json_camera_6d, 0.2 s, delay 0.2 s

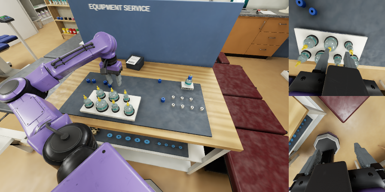R 456 249 258, 0 67 74, 71 52 -48, 94. L -160 -75 630, 0 68 74, 97 18 -17, 42. Base. Head 41 48. Camera 571, 0 -67 -74
{"right": {"position": [0.456, 0.249, 0.258], "rotation": [0.709, -0.521, 0.475, 0.705, 0.522, -0.479], "gripper": 0.094}, "left": {"position": [-0.160, -0.075, 0.630], "rotation": [0.253, -0.712, 0.655, 0.968, 0.183, -0.174], "gripper": 0.042}, "base": [0.000, 0.000, 0.000], "head": [0.712, 0.833]}

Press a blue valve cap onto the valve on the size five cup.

{"right": {"position": [0.456, 0.249, 0.258], "rotation": [0.709, -0.521, 0.476, 0.705, 0.522, -0.480], "gripper": 0.094}, "left": {"position": [-0.214, -0.119, 0.699], "rotation": [-0.082, -0.740, 0.668, 0.997, -0.058, 0.058], "gripper": 0.042}, "base": [0.000, 0.000, 0.000], "head": [0.712, 0.833]}
